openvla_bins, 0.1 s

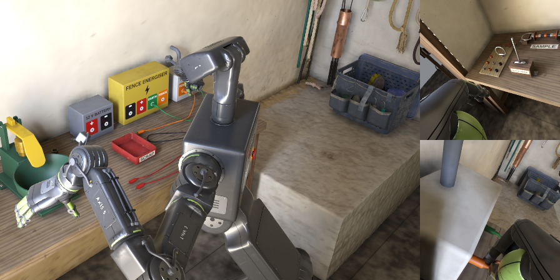R -95 -215 2384, -21 69 69, 68 -40 62, 0, tips 4 45 122, 17 50 125, 7 45 63, -10 43 56, -22 42 51. L -381 177 1247, -9 72 68, 99 -2 14, 96, tips 15 12 123, 21 -106 124, 4 -106 125, -13 -107 122, -28 -104 102. Base. Camera 1181, 8 -83 -55

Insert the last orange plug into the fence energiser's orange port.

131 129 127 127 130 128 0 126 112 134 125 146 135 128 128 131 128 127 131 128 127 132 128 128 128 128 128 128 255 128 128 128 128 128 128 128 128 128 128 128 128 128 128 128 128 128 128
